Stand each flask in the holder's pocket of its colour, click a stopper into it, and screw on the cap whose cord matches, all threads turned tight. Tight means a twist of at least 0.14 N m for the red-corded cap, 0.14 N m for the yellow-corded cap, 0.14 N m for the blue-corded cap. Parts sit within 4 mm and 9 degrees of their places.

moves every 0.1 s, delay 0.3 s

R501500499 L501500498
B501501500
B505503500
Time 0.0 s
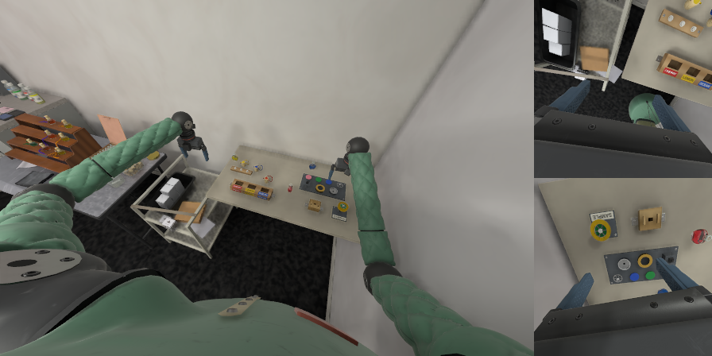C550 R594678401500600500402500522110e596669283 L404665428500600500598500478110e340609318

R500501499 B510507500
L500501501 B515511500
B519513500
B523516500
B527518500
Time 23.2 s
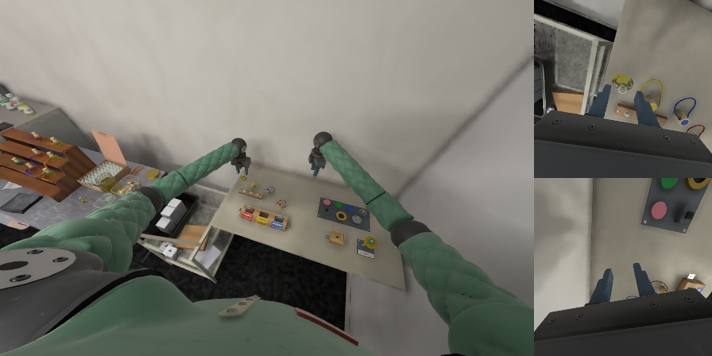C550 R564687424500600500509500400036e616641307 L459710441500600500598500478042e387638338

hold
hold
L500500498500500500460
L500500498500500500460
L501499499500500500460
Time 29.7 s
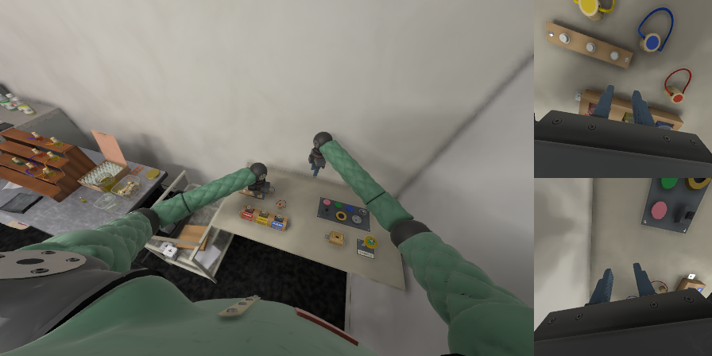C550 R564687424500600500509500400036e615641308 L487712399500600499597500477032e385650324

L499501503
hold
L501501499
hold
hold
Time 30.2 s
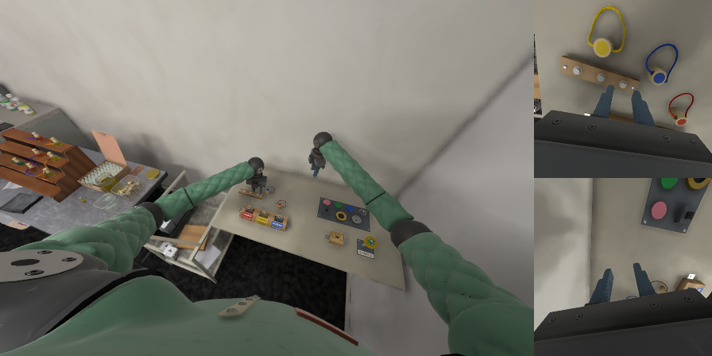C550 R564687424500600500509500400036e615641307 L484715410500600500597500478032e387648328

hold
L500503499
L500506499
L501510499
L500513499
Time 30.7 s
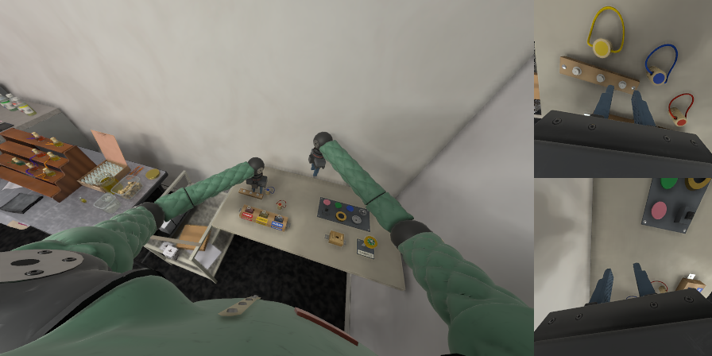C550 R564687424500600500509500400036e615641307 L484715410500600500597500478032e387648328

L500513499
L500510499
L500507499
L501505499
hold
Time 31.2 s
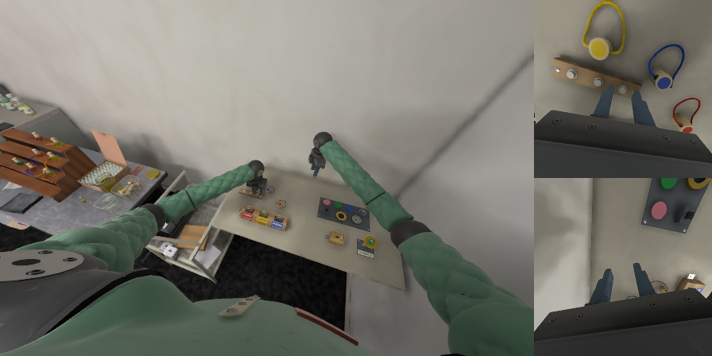C550 R564687424500600500509500400036e615641307 L484721410500600500597500478032e389650327

hold
L500500499500500500468
hold
hold
hold
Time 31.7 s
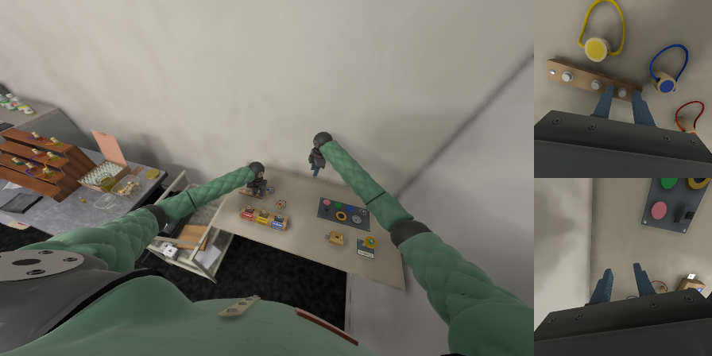C550 R564687424500600500509500400036e615641307 L484723410500600500597500478032e389650327

hold
hold
L500494499
L501486497
L503479489
